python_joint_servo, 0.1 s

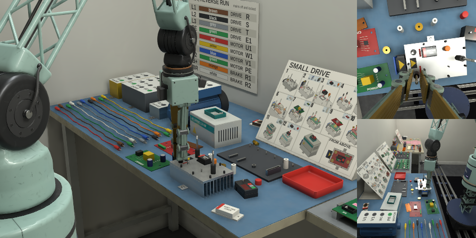R joints -24 42 123 1 15 39, 612 258 89, 0 0 -100, -28 -96 0, 20. Torso joints 191. Base. Camera -235 -977 734, 53 78 -34, 82 -57 -3
arm.servo_j([-0.416, 0.738, 2.139, 0.010, 0.265, 0.687])
arm.gripper.move(0.020)
torso.move(0.191)
base.move(0.000, 0.000, 0.000)

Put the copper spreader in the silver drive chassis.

arm.servo_j([-0.416, 0.704, 2.139, 0.009, 0.297, 0.689])
arm.gripper.move(0.028)
